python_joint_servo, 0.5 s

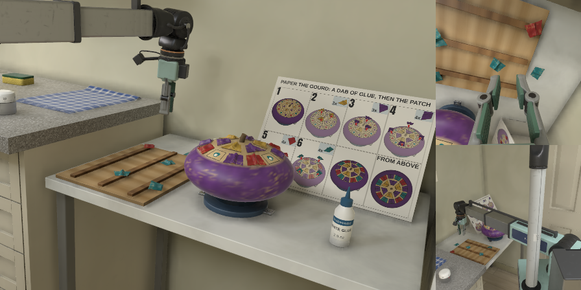R joints -50 92 183 182 4 -92 -119, 570 641 960, -6 5 -100, 19 98 4, 24. Torso joints 673. Base. Camera 683 -514 1215, 3 96 -29, 100 -1 8
arm.servo_j([-0.868, 1.600, 0.183, 0.182, 0.076, -1.597, -2.085])
arm.gripper.move(0.024)
torso.move(0.673)
base.move(0.000, 0.000, 0.000)

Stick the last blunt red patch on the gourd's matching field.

arm.servo_j([-0.996, 1.513, 0.200, 0.200, 0.010, -1.510, -2.207])
